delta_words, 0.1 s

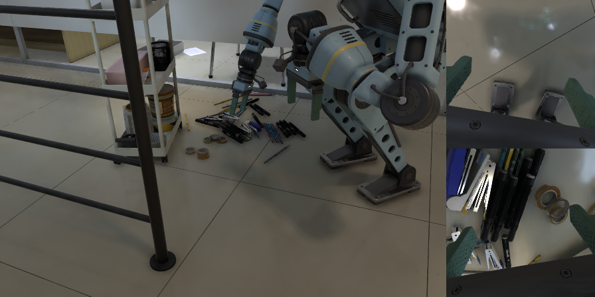R 29 699 1547, -27 95 -15, -37 -25 -89, 110. L 190 449 996, 0 100 0, -35 0 93, 110. Camera 812, -2 49 87, 100 4 0

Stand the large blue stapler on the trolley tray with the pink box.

R right 23 up 1 away 13 tipaway 2 ccw 14 tipleft 6
